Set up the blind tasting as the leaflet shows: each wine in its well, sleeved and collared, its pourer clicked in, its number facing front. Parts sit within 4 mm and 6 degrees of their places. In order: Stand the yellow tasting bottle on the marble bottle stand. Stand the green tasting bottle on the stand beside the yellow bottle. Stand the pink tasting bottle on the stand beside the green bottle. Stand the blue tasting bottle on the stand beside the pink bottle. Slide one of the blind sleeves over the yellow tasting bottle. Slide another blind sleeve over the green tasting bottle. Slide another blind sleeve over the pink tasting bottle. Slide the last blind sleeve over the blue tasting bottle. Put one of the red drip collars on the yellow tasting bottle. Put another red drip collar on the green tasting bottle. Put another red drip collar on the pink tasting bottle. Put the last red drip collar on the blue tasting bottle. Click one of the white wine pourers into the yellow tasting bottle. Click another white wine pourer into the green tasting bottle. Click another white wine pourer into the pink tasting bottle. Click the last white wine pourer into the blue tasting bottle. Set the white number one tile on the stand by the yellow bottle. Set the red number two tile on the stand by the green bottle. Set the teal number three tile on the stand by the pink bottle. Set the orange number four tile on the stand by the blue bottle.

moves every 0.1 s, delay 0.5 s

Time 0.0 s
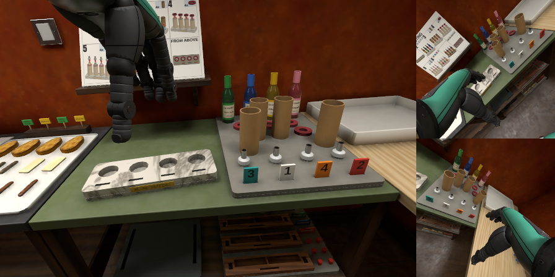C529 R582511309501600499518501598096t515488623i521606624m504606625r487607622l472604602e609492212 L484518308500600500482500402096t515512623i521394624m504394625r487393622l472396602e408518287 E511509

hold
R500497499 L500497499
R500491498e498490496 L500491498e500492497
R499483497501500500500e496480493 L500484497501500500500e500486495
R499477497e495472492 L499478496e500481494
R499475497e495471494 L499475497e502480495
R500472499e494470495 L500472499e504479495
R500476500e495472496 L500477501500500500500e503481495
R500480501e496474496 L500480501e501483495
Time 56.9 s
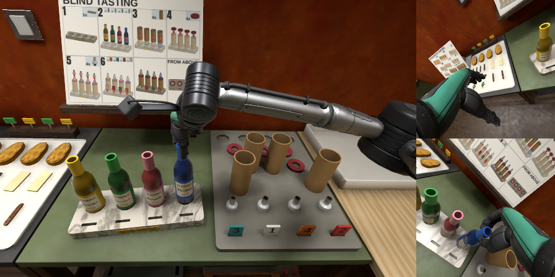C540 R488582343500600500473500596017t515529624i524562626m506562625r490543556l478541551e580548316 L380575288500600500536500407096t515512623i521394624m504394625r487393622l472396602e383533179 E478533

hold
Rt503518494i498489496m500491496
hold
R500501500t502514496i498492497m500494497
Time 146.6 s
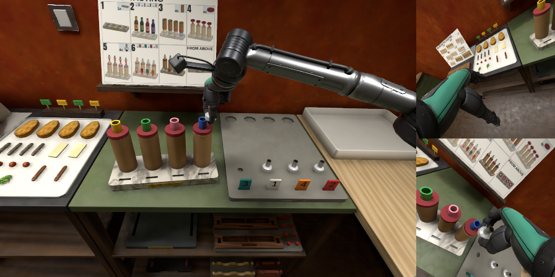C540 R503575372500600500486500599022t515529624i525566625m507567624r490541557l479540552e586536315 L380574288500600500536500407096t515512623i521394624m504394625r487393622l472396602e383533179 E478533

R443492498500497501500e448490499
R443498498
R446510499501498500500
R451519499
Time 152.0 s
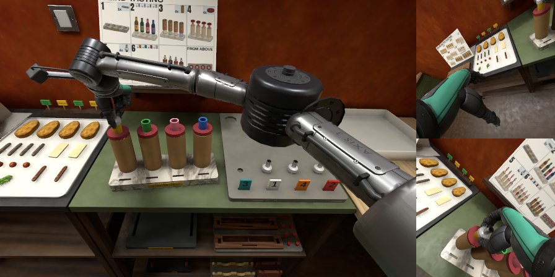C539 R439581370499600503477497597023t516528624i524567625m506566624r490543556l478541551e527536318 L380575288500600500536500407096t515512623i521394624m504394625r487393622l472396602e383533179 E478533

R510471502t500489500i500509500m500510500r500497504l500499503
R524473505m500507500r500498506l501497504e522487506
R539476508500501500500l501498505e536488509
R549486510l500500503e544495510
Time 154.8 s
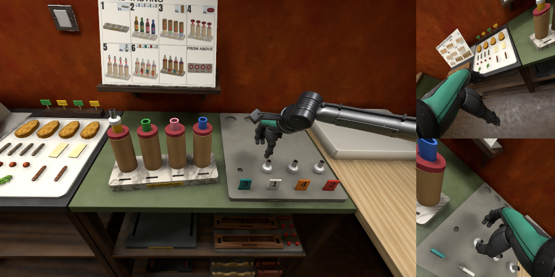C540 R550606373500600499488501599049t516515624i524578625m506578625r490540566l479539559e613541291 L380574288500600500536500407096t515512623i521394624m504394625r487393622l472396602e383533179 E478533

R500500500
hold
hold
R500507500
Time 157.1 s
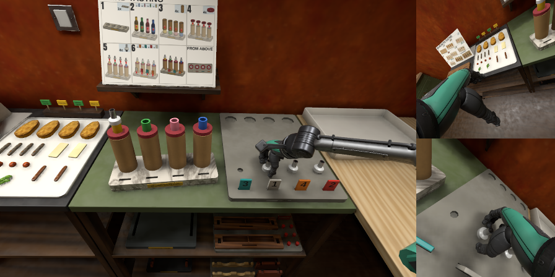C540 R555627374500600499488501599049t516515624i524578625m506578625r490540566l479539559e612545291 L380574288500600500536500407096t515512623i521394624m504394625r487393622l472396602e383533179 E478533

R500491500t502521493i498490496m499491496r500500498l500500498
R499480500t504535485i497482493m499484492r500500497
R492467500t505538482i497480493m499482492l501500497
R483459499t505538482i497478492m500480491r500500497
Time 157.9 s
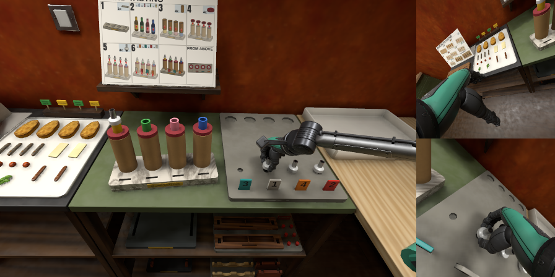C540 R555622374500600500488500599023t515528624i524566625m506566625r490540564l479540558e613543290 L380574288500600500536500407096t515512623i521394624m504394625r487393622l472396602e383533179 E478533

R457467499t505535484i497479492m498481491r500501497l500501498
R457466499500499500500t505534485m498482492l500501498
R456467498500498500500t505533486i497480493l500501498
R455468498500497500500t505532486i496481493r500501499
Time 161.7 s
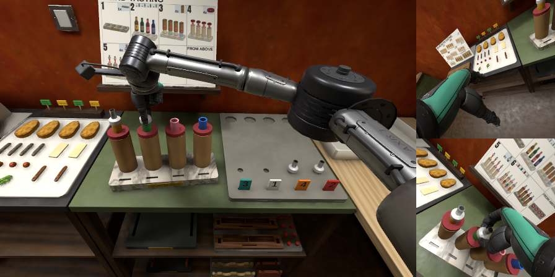C539 R459580374500600502477498597022t515528624i524565626m507565625r490543556l478542551e548537322 L380574288500600500536500407096t515512623i521394624m504394625r487393622l472396602e383533179 E478533

R501494500t505537484i497479492m500482492
R500494500t505538483i497478492m500481491
hold
hold
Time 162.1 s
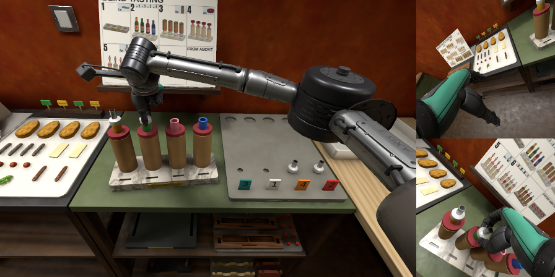C539 R459580374499600502477498597022t515528624i524565625m506565625r490543556l478542551e548537323 L380575288500600500536500407096t515512623i521394624m504394625r487393622l472396602e383533179 E478533

Rt505537483i497479492
Rt505536484m499482492
Rt505535485i496480493
hold
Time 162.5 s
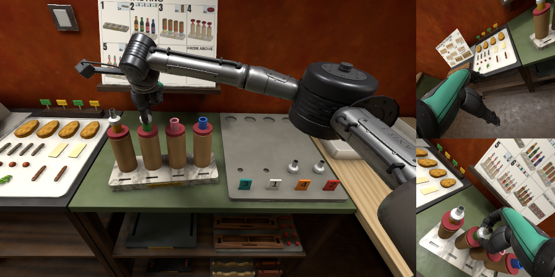C540 R460579374500600501477499597022t515528624i524565625m506565625r490543556l478542551e548536322 L380574288500600500536500407096t515512623i521394624m504394625r487393622l472396602e383533179 E478533

R500499499t505534486i496482493m499483492
R500502499t505533487m499484493
Rt504532487
R501501500i497482494
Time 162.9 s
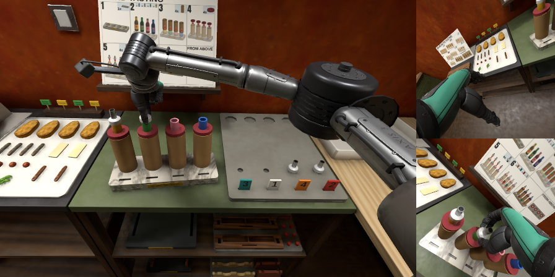C540 R459579374500600502477498597022t515528624i526565625m507565625r490543556l478542551e548536322 L380574288500600500536500407096t515512623i521394624m504394625r487393622l472396602e383533179 E478533

R501500500
hold
hold
hold
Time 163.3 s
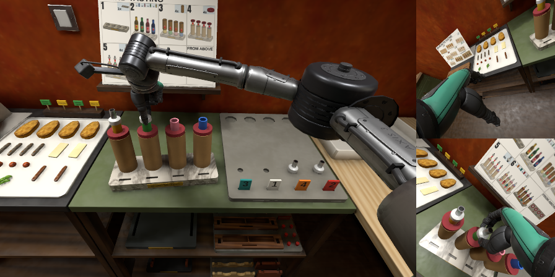C540 R459580374500600502477498597022t515528624i525565625m506565625r490543556l478542551e548536322 L380574288500600500536500407096t515512623i521394624m504394625r487393622l472396602e383533179 E478533

hold
Rt504531488m500485494
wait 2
Rt502516495i498491497m500493497
R500499499t500501500i500499500m500500499
Rt500499500i500501500m500501500
R500497500t500499500i500502500m500502500
R501489500t500499500i500502500m500502500
R501479500t500498500i500502500m500503500
R503476500t500493500i500508500m500508500r500500503l501498502
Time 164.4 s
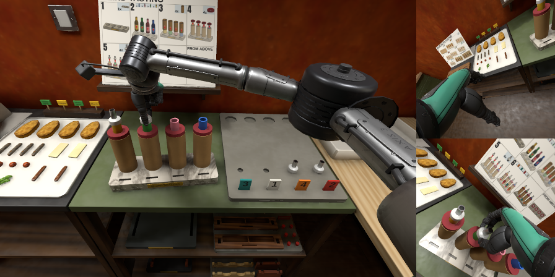C540 R459580374500600502477498597023t515527624i525565626m505565625r490543556l478542551e548536322 L380574288500600500536500407096t515512623i521394624m504394625r487393622l472396602e383533179 E478533

R507478500t500490500i499511500m501511500r500499504l501498503
R521478501m501508500r500498507l501498506
R535476503e532489499
R547481503500501500500t500499500r500500504l500499503
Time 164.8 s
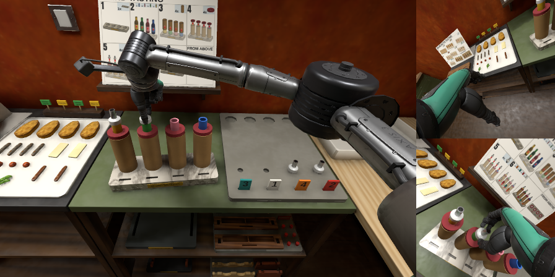C540 R460577374500600502477498597027t515525624i525568626m505567625r490543556l478542551e548536322 L380574288500600500536500407096t515512623i521394624m504394625r487393622l472396602e383533179 E478533

R553491501r500500502l500500502
R554503499499501500500r500500502l500500502
R553513498499502500500
R552518498r500500502e546508485
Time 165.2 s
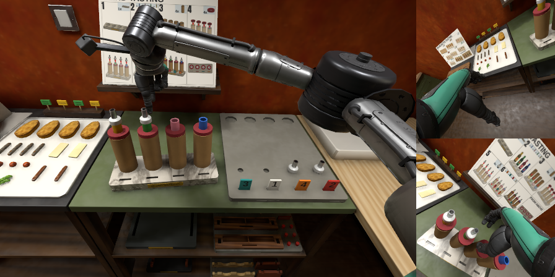C540 R466567374500600502477498597047t515516624i524578626m506578625r490541561l479539556e551532322 L380575288500600500536500407096t515512623i521394624m504394625r487393622l472396602e383533179 E478533

R551521498499502499500e544507482
R551521498e542506479
R551521498499502500500
R552520499499502500500
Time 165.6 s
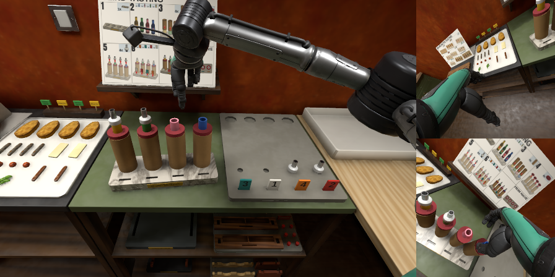C540 R487565374499600502479498598048t515515624i524579626m506578625r490541565l479539559e570531320 L380574288500600500536500407096t515512623i521394624m504394625r487393622l472396602e383533179 E478533

R552520499499502500500
R551519500500502500500
R551520500500502500500
R551521500499502499500
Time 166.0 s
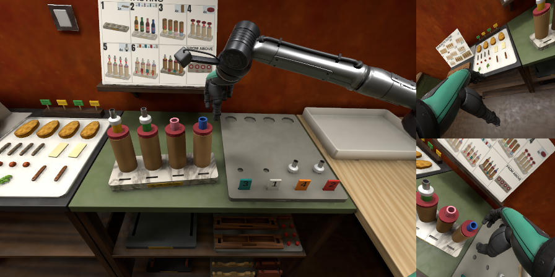C540 R509574374500600501481499598048t515515624i524579626m506578625r490541566l479539559e590535312 L380574288500600500536500407096t515512623i521394624m504394625r487393622l472396602e383533179 E478533

R550522500499502499500
R549524501500502500500
R549525501
R548527501500501500500
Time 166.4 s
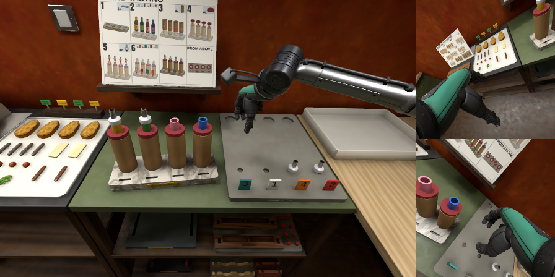C540 R531582373499600501484499599048t515515624i524579626m506578625r490541566l479539559e605538301 L380574288500600500536500407096t515512623i521394624m504394625r487393622l472396602e383533179 E478533

R547529501
R544532501500501500500
R539534500
R527530500
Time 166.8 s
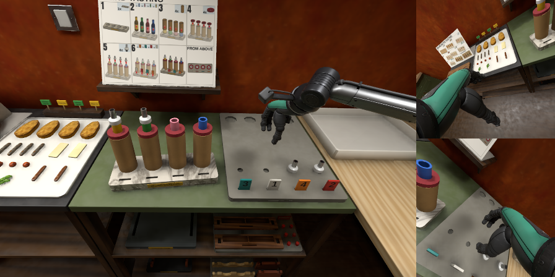C540 R553593374500600500487500599048t515515624i524579626m506578625r490541566l479539559e615538288 L380574288500600500536500407096t515512623i521394624m504394625r487393622l472396602e383533179 E478533

R515523500
R506513501
R502505500
R500501500
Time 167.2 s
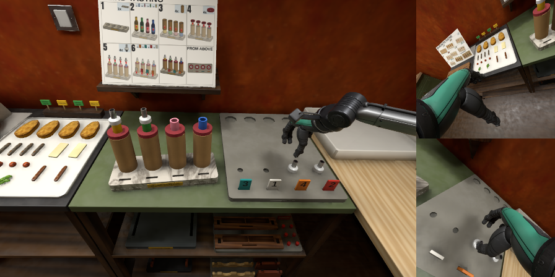C540 R572606374500600500488500599048t515515624i524579626m506578625r490541566l479539559e619538279 L380574288500600500536500407096t515512623i521394624m504394625r487393622l472396602e383533179 E478533

hold
hold
hold
hold
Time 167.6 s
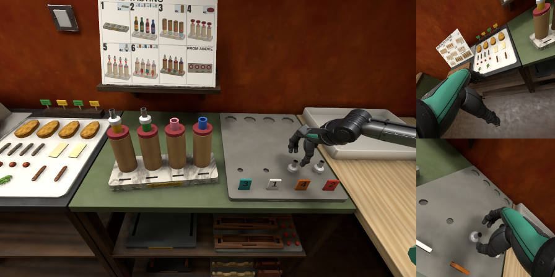C540 R578614374499600500488500599048t515515624i524579626m506578625r490541566l479539559e620538278 L380574288500600500536500407096t515512623i521394624m504394625r487393622l472396602e383533179 E478533

hold
R499499500
hold
R500499500
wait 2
R500507500
R499516499
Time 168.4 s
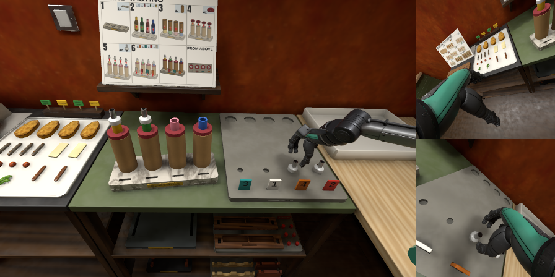C540 R578614374500600500488500599048t515515624i524579626m506578625r490541566l479539559e620538279 L380574288500600500536500407096t515512623i521394624m504394625r487393622l472396602e383533179 E478533

R499521499
R500522500
R500520500
R500516500
R501509500
R500503500
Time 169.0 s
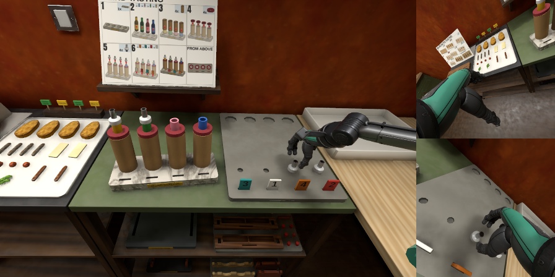C540 R578617374500600500488500599048t515515624i524579626m506578625r490541566l479539559e619539280 L380574288500600500536500407096t515512623i521394624m504394625r487393622l472396602e383533179 E478533

hold
hold
Rt500506500i499493499m500495500
R500499500t500511500i499488499m500489500
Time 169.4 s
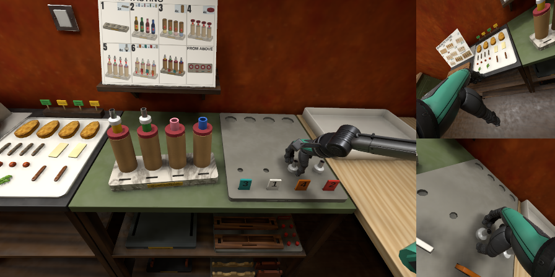C540 R578626374500600500488500599048t515515624i524579626m506578625r490541566l479539559e618540282 L380574288500600500536500407096t515512623i521394624m504394625r487393622l472396602e383533179 E478533

Rt500512500i500487500m500488500
Rt500511500i500489500m500489500
R500499500t501503500i500499500m500499500
R500498500t502517495i498494498m500494497r500500498l500500499
R499490500t504532487i498487495m500487493r500500497l501500497
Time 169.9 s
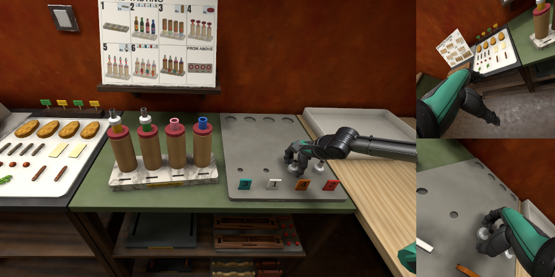C540 R578627374500600500488500599046t515516624i524577626m506577625r490541566l479539559e618541282 L380574288500600500536500407096t515512623i521394624m504394625r487393622l472396602e383533179 E478533

R497480500t505538482i497481493m499482491
R488469500t504536484m499483492r500500497
R478463500t504537483i497478492m499480491r500500497l500500498
R467461501i498477492l500500498
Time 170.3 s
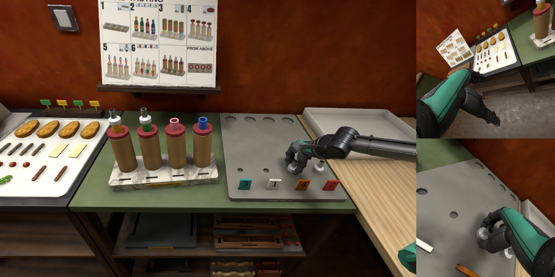C540 R578626374500600500488500599026t514525625i524566626m506566626r490541566l479539559e618541282 L380574288500600500536500407096t515512623i521394624m504394625r487393622l472396602e383533179 E478533

R461463501r499500497l500500498
R458466501i497478492m500481492l500501498
R456468501500499500500t504538482r500500497l500501498
R455470501e487500523
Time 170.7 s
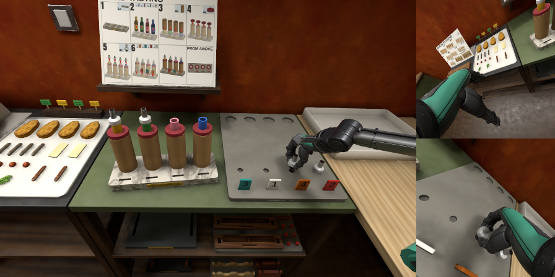C540 R576619374500600500488500599022t515529624i523567625m505566624r491541563l479539556e619539281 L380574288500600500536500407096t515512623i521394624m504394625r487393622l472396602e383533179 E478533

R455470501499499500500t504537483i497479492r500501498l500501498e484496525
R454469502499498500500e480497527
R454471501500497500500t504536484i496480493m500482492r500501499e478497527
R454473501500497500500
